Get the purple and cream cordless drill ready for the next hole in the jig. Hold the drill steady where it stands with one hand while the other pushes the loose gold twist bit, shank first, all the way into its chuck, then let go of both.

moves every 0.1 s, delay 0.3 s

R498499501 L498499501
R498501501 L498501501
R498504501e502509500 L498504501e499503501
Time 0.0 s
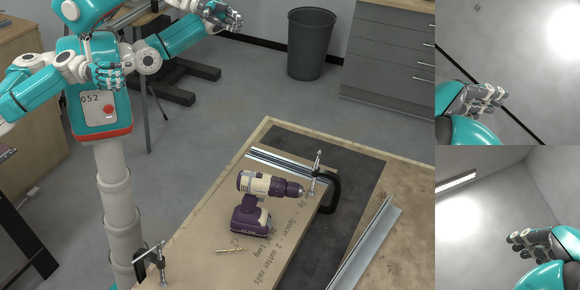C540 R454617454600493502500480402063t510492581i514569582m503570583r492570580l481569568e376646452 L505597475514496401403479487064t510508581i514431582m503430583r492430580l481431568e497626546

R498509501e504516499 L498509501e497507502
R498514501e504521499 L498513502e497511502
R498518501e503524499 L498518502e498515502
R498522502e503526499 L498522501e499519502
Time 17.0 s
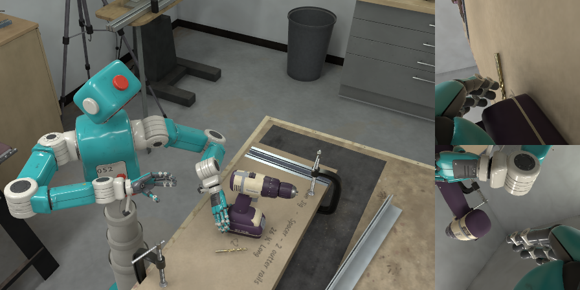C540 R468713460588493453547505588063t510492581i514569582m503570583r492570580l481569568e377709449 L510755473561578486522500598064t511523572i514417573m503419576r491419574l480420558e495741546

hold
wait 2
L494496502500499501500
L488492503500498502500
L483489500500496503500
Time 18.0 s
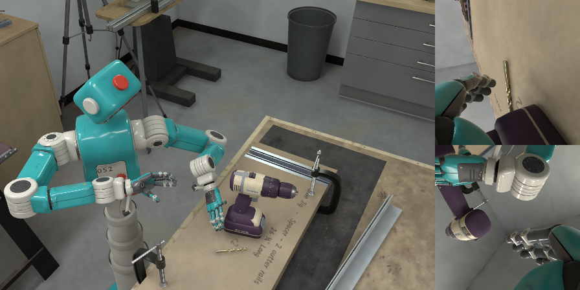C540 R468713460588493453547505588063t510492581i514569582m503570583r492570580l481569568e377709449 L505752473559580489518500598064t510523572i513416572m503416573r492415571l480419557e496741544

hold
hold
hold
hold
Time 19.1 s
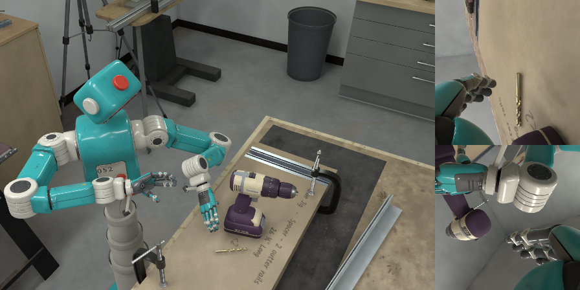C540 R468713460588494453547505588063t510492581i514569582m503570583r492570580l481569568e377708449 L501749470556582492511502599064t510522573i513417573m503420575r492417571l480419557e500738538

Ll504527473
Lt500498500
Lt500499500l500500493
L498499501t500497498i499505497r500500498l500500496
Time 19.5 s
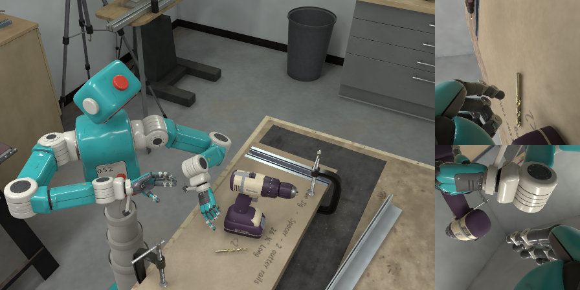C540 R468713460588493453547505588063t510492581i514569582m503570583r492570580l481569568e377708449 L501750470556582492511502599050t510509580i511430580m503470553r493473550l485473552e500738538

L495498498500501503500t500490494i499512492
L491496494500502507500t500489493i500511493
L487494488500502511500t500490494i500510495
L487493481499501514500t500490497i501509499
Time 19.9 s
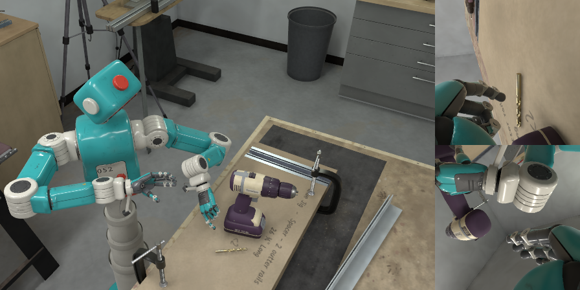C540 R468713460588493453547505588063t510492581i514569582m503570583r492570580l481569568e377708449 L501749469556583492512502599044t510506579i510434579m504471550r493474544l486474540e500738537

L493494470497496515500t500491499i501511500
L501498462496491513500t501490500i501505500
L511503464498487507500t501494500i500503500
L519506472500484501500t500495499i501508497m500500499l500500499
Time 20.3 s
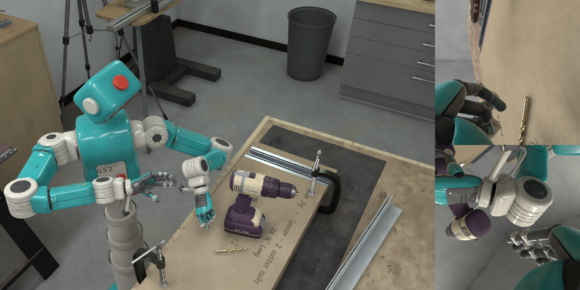C540 R468713460588494453547505588063t510492581i514569582m503570583r492570580l481569568e377709449 L497748462541591490512505599023t510492572i510448573m504471550r493474543l486475539e501737531

L521506483502484496500t500502500i500502500l500499500
L520506492504485494500t500496498i501506498
L518509498505488496500t502483493i503514492m500500498r500500499l500500499
L516511501504491498500t500499500i499498501m500500501r500500501l501500500
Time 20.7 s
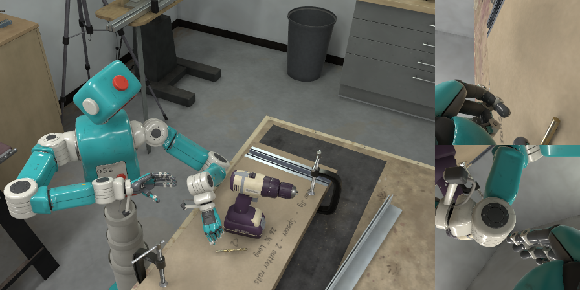C540 R468713460588494453547505588063t510492581i514569582m503570583r492570580l481569568e377708449 L502749449534594496492507599010t511484572i511456572m504471549r493474543l486474539e498741516

L512511502503494501500i499493503m500500501
L507509503502497504500r500500501l500500501
L503505503
L500501502
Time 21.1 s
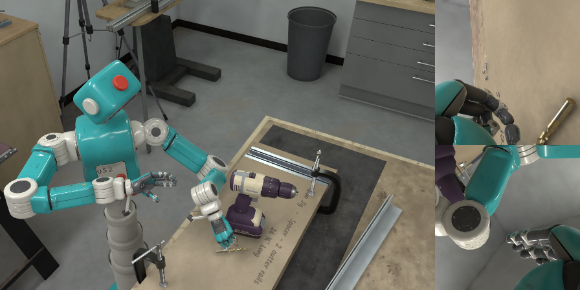C540 R468713460588494453547505588063t510492581i514569582m503570583r492570580l481569568e377708449 L510753448538592508476501597001t511477570i512461571m504471548r493474543l486474539e497741512

hold
hold
hold
L500501501
L501504502
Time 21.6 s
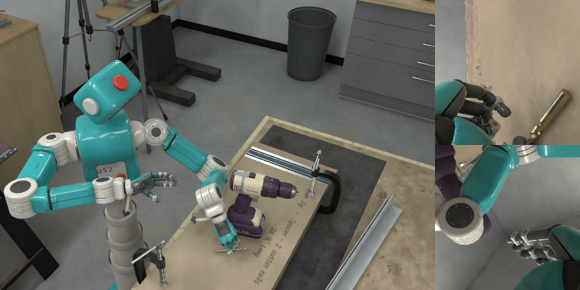C540 R468713460588493453547505588063t510492581i514569582m503570583r492570580l481569568e377708449 L512756448535593510475499597011t511484572i511455573m504471549r493474544l486474540e497741512

L501505502
L500505502
L499504502499501500500
L499504502
L500505502
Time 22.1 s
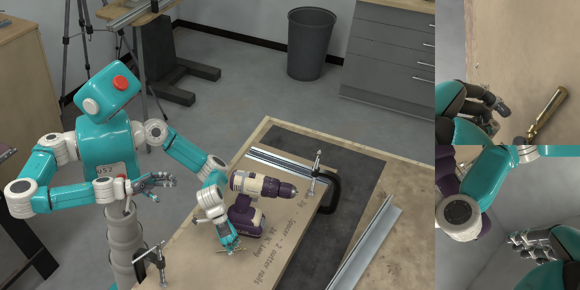C540 R468713460588494453547505588063t510492581i514569582m503570583r492570580l481569568e377708449 L512757448535593510475499597011t511484572i511455573m504471549r493474544l486474540e497741513

L499505501
L499504501
L499503501
L499502501
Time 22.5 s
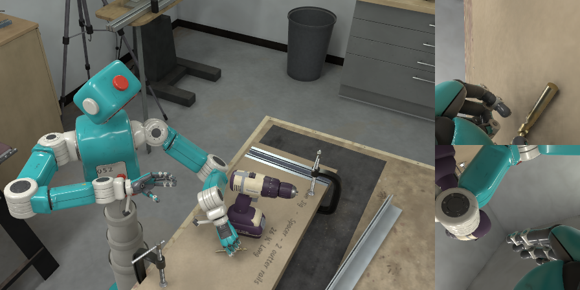C540 R468713460588493453547505588063t510492581i514569582m503570583r492570580l481569568e377708449 L513759449535593509476500597011t511484572i511455573m504471549r493474544l486474540e497742514

L498502501
hold
L499501501
L499501501
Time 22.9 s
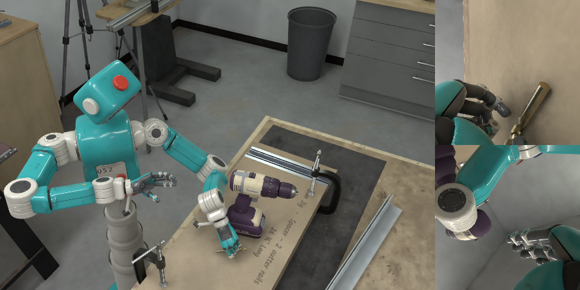C540 R468713460588494453547505588063t510492581i514569582m503570583r492570580l481569568e377708449 L513761449535593509476500597011t511484572i511455573m504471549r493474544l486474540e497743514

L499499501
hold
hold
Li499499501
hold
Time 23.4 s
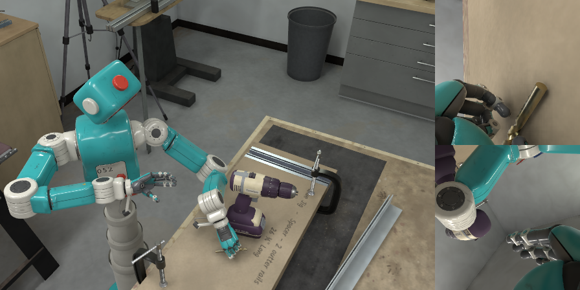C540 R468713460588493453547505588063t510492581i514569582m503570583r492570580l481569568e377708449 L513761449535593508476500597011t511484572i511455573m504471549r493474544l486474540e496743514

hold
Lt501499500i500501500
Lt501495500i501505500
hold
L498500502i500505500
Lt500498500i500505500
Li501505500
Lt500503500i501505500
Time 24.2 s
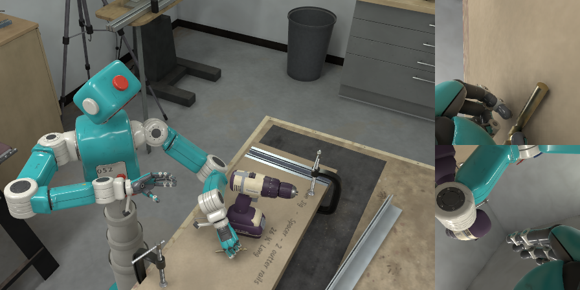C540 R468713460588494453547505588063t510492581i514569582m503570583r492570580l481569568e377708449 L513761448535593508476500597006t511480572i512458573m504471549r493474544l486474540e496743514

Li501504500
Li500504500
Lt500498500i499500500
Lt500493498i500503498m500500499r500500499l500500499
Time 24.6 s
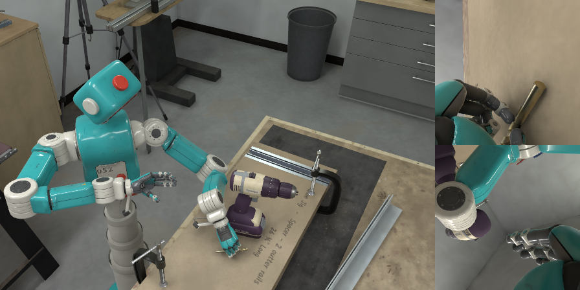C540 R468713460588493453547505588063t510492581i514569582m503570583r492570580l481569568e377708449 L513761449535593508476500597002t512479572i512463573m504471549r493474544l486474540e496743515

L499499501500500499500t501490497i501505497m500500498r500500498l501500498
Lt501491497i501507496
Lt501494498i501505497m500500498r500500498l501500498
Lt500497499i500503498m500500498r500500498
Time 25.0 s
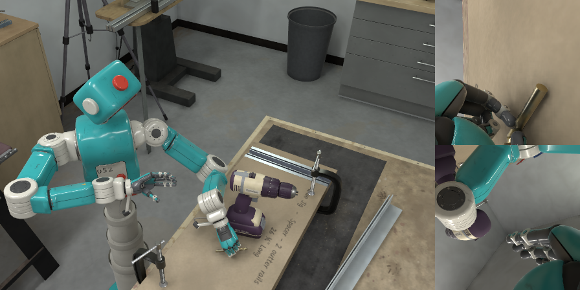C540 R468713460588493453547505588063t510492581i514569582m503570583r492570580l481569568e377708449 L513762449535593509476500597001t511479572i512465572m504471549r493474544l486474539e496743515

Lm500500498l500500498
Lm500500498r500500498
Lr500499499
L499498501
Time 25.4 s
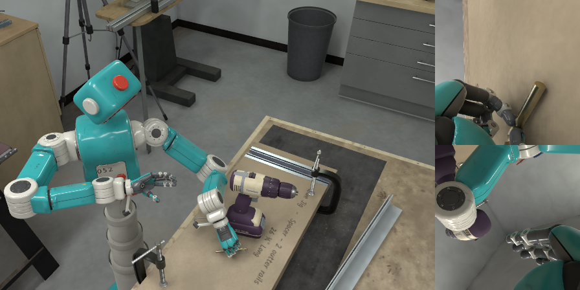C540 R468713460588494453547505588063t510492581i514569582m503570583r492570580l481569568e377708449 L513761449535593509476500597000t511478572i513465572m504471546r493474541l486474537e496743515

L499496501
L499491502
L498487502
L498488501
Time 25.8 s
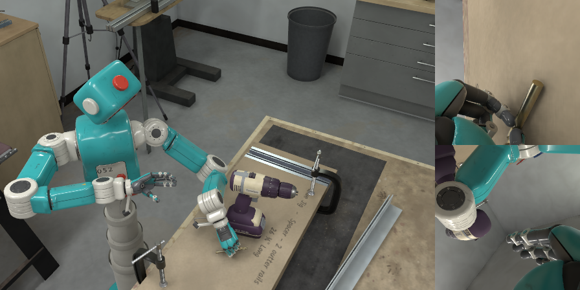C540 R468713460588494453547505588063t510492581i514569582m503570583r492570580l481569568e377708449 L513761449535593509476500597000t511478572i512465572m504471544r494473540l486474536e496743515

hold
hold
hold
Ll501501501
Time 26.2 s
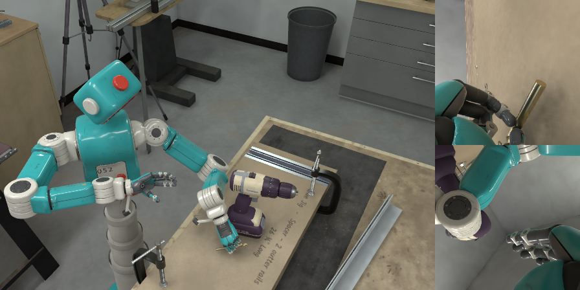C540 R468713460588493453547505588063t510492581i514569582m503570583r492570580l481569568e377708449 L513757449535593509476500597000t511478572i512465572m504471544r494473540l486474536e497741514

hold
hold
Ll501501501
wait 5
Rt502510501i501511495m500514497r499511496l497506496
Rt503518501i502513494m500517495r498517492l496509493
Ri502512493m500516494
Ri501509494m500510496
